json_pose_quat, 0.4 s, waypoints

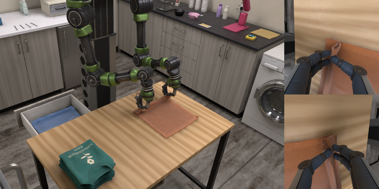R 425 -47 883, -36 -1 -93, -93 2 36, 0, tips 0 -7 145, 12 9 147, -12 9 147. L 426 178 884, -36 0 -93, 93 11 -36, 0, tips 0 6 142, 12 -11 146, -12 -10 145. Base. Camera 1386 -947 1851, -61 57 -56, 66 75 5
{"right": {"position": [0.425, -0.047, 0.883], "rotation": [0.134, 0.689, -0.700, -0.128], "gripper": 0.000, "thumb": [0.000, -0.007, 0.145], "index": [0.012, 0.009, 0.147], "middle": [-0.012, 0.009, 0.147]}, "left": {"position": [0.426, 0.178, 0.884], "rotation": [0.137, -0.655, -0.733, 0.121], "gripper": 0.000, "thumb": [0.000, 0.006, 0.142], "index": [0.012, -0.011, 0.146], "middle": [-0.012, -0.010, 0.145]}, "base": [0.000, 0.000, 0.000]}

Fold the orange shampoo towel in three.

{"right": {"position": [0.449, -0.047, 0.861], "rotation": [0.145, 0.687, -0.697, -0.143], "thumb": [0.000, 0.024, 0.125], "index": [0.012, -0.018, 0.133], "middle": [-0.012, -0.016, 0.133]}, "left": {"position": [0.450, 0.177, 0.862], "rotation": [0.153, -0.649, -0.733, 0.133], "thumb": [0.000, -0.007, 0.136], "index": [0.012, 0.003, 0.139], "middle": [-0.012, 0.003, 0.140]}}
